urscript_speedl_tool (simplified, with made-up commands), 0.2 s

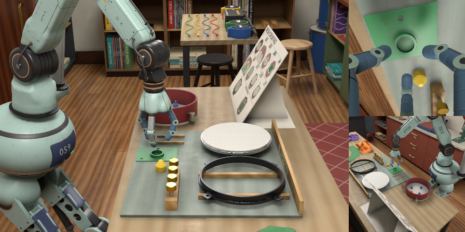R -69 615 1335, 0 100 0, 74 0 -67, 50, tips 0 -33 147, 28 17 147, -28 17 147. Base. Camera 1538, -1 38 93, 100 3 0

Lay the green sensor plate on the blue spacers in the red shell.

speedl(in_tool([0.013, -0.023, 0.130, 0.00, 0.00, 0.00]), a=5)
rq_move(166)
set_thumb([0.000, 0.000, 0.000])
set_index([0.000, 0.000, 0.000])
set_middle([0.000, 0.000, 0.000])
set_base([0.000, 0.000, 0.00])
